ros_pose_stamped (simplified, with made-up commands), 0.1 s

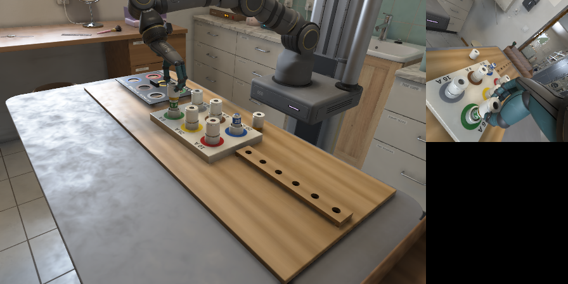R 571 -2 122, 0 0 -100, -13 99 0, 27, tips 13 19 104, 20 58 105, 5 58 105. Base. Camera 967 650 408, -55 -66 -52, -79 62 4
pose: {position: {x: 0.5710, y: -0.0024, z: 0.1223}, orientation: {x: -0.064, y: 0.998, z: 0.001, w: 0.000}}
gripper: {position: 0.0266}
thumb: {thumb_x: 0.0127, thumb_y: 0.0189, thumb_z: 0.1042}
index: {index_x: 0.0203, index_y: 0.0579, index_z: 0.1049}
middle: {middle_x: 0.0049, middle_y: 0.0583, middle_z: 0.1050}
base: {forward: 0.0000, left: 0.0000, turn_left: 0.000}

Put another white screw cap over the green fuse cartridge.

pose: {position: {x: 0.5712, y: -0.0020, z: 0.1148}, orientation: {x: -0.064, y: 0.998, z: 0.001, w: 0.001}}
gripper: {position: 0.0119}
thumb: {thumb_x: 0.0139, thumb_y: 0.0378, thumb_z: 0.0992}
index: {index_x: 0.0193, index_y: 0.0501, index_z: 0.1029}
middle: {middle_x: 0.0046, middle_y: 0.0485, middle_z: 0.1013}
base: {forward: 0.0001, left: 0.0001, turn_left: 0.000}
